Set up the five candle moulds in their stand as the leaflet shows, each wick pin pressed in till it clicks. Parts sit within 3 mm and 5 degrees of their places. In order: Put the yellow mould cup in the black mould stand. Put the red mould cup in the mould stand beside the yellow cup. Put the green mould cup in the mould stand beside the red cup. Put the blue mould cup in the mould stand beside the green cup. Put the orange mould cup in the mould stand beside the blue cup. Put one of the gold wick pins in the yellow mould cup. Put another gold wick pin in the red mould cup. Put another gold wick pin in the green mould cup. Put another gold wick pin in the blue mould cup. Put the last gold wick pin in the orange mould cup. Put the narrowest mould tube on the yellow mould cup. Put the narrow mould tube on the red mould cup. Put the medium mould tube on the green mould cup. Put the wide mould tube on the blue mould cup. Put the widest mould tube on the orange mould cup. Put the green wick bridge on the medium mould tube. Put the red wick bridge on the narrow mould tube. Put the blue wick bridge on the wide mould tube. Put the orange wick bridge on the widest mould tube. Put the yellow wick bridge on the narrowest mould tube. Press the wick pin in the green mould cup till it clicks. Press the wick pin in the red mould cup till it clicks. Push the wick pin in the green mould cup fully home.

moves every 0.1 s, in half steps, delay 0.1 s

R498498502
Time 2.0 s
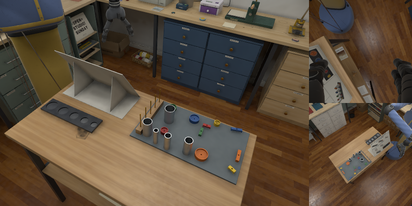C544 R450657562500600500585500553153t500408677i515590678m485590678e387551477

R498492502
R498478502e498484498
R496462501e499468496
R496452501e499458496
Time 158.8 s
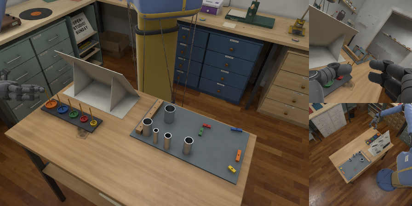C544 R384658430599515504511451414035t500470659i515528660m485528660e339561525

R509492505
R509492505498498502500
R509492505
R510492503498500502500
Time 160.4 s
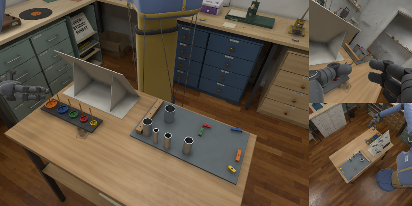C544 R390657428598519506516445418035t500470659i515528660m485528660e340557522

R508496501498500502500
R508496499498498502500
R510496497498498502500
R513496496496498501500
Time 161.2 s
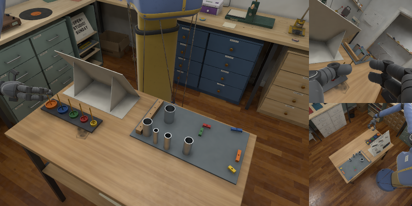C544 R394658427598520507517442420035t500470659i515528660m485528660e341556521

R510496499497498504500
R512494498
R512492500498496502500
R512492502495496503500
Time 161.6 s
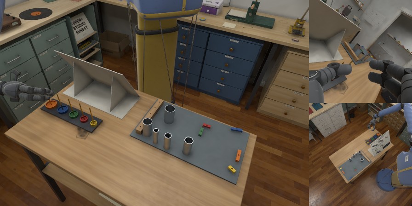C544 R396658426598521507518441421035t500470659i515528660m485528660e341555520

R510492501
R510494501497498504500
R510494499
R510494499498496502500
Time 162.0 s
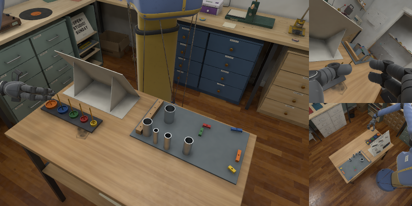C544 R398657426597523508521440423035t500470659i515528660m485528660e341554518

R512494502
R510492499498498502500
R508494503497498504500
R510494501
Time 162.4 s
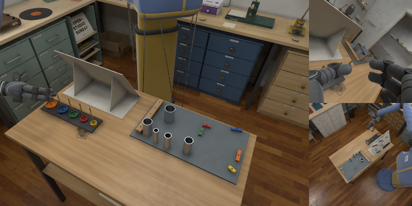C544 R400657425597524510523439424035t500470659i515528660m485528660e342554517

R512494502498498502500
R510494501496498501500
R510494499498498502500
R510494499498498502500
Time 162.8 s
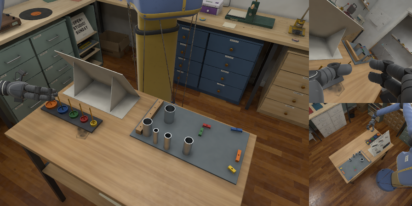C544 R402657425596525510524438426035t500470659i515528660m485528660e342553516

R510494501498498502500
R510494501498498502500
R510494499498498502500
R510494499498498502500
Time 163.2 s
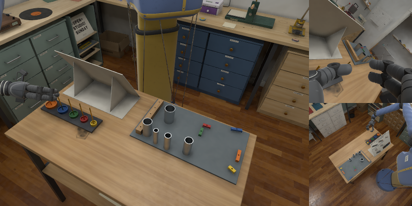C544 R404657424596526511526437427035t500470659i515528660m485528660e343553515

R510494501498498502500
R510496501498496502500
R533492495491492507500
R573484486482486514500
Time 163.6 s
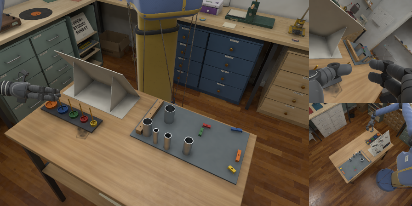C544 R406657424595528513529436429035t500470659i515528660m485528660e343553513

R597480485477478517500
R603476486477476519500
R601474486477476521500e525490449
R594474491477474521500e528486447
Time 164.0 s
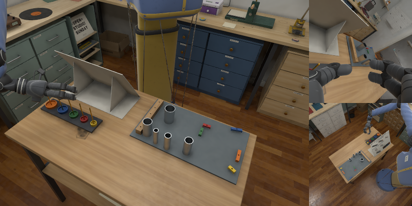C544 R426653420588543521547430446035t500470659i515528660m485528660e347550506

R592474493479474519500
R592470491479474519500
R590472492479474521500
R586474492479476519500
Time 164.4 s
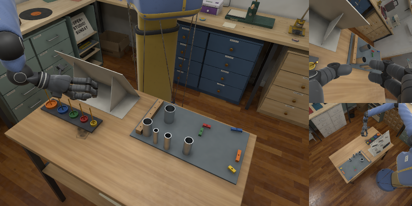C544 R446648418575560529566431470035t500470659i515528660m485528660e352546496

R584476491479476519500
R580478491479474519500
R578480489479474519500e554462433
R574482488479476519500
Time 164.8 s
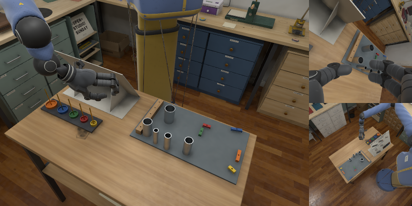C544 R464645415559574531579439495035t500470659i515528660m485528660e361540484

R573486486479476519500
R571490486479474519500
R568496487479474519500
R566502487479474521500e571466439
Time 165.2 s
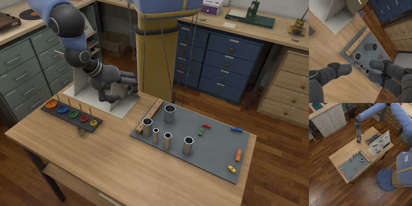C544 R479643411541586528586452520035t500470659i515528660m485528660e374532470

R562512488479476521500e579464440
R562522488479476519500
R560536492477474519500
R557550494477474519500
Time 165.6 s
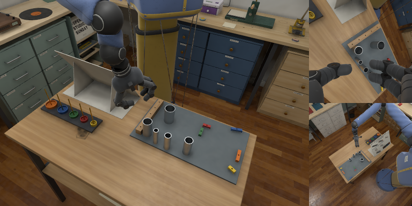C544 R493648407523595520585470543035t500470659i515528660m485528660e391525456

R555562496477476519500
R555576498477476519500e592512448
R551586499479478517500e589524452
R540590500482482514500e576538460
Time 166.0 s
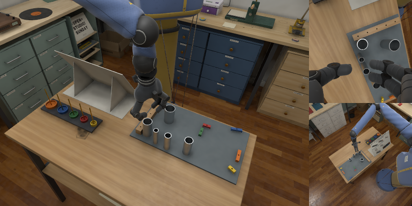C544 R504664405506600507578491562035t500470659i515528660m485528660e411525444

R526580502487488508500e552540473
R510562503e526536485
R499538504496500499500e511530493
R499512504
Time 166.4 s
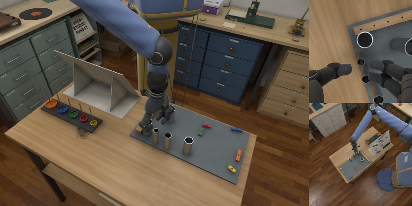C544 R509680405500600501573499568035t500470659i515528660m485528660e424533438

R501500504
hold
hold
hold
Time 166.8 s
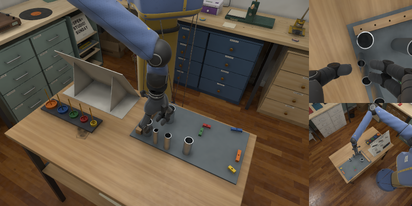C544 R509681405500600500573500568035t500470659i515528660m485528660e424534438

hold
R500498502
hold
R502498502
hold
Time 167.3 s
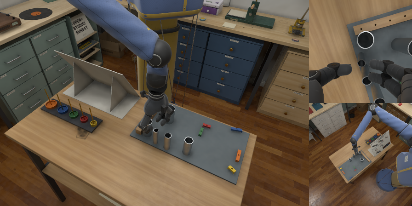C544 R508681405501600500573500568035t500470659i515528660m485528660e424534438

hold
R500514502e496532499
R497534504e494554499
R497550504e500560498
R500556502e507550493
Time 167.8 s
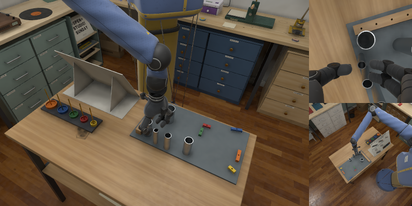C544 R508686405500600500573500568035t500470659i515528660m485528660e423540438

R499556504e511542493
R501546504
R501532504
R502520502
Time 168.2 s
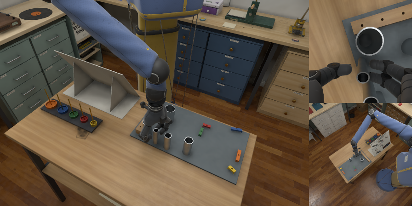C544 R508698405500600500573499568035t500470659i515528660m485528660e425548437

R502510502
hold
hold
Rt500505499i500496500m500496500
